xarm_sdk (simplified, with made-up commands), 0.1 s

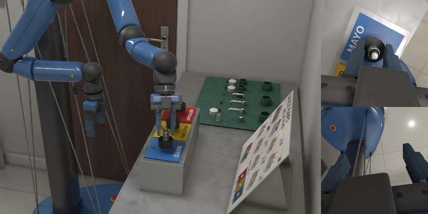R 162 -215 92, 0 0 -100, 0 -100 0, 94. L 468 -357 200, 12 -39 -91, -96 -29 0, 34. Base. Camera 736 -1519 925, -21 86 -47, 97 24 1
right.set_servo_cartesian([162.1, -214.8, 91.9, 179.9, 0.0, -0.3])
right.set_gripper_position(850)
left.set_servo_cartesian([468.2, -356.8, 200.4, -179.9, -24.1, -73.3])
left.set_gripper_position(309)
base.move(0.0, 0.0, 0.0)

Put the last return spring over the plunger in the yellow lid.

right.set_servo_cartesian([162.0, -214.9, 91.9, 179.9, 0.0, -0.3])
left.set_servo_cartesian([468.6, -356.5, 233.7, -179.9, -24.2, -73.2])
left.set_gripper_position(345)
base.move(-0.1, -0.1, 0.0)
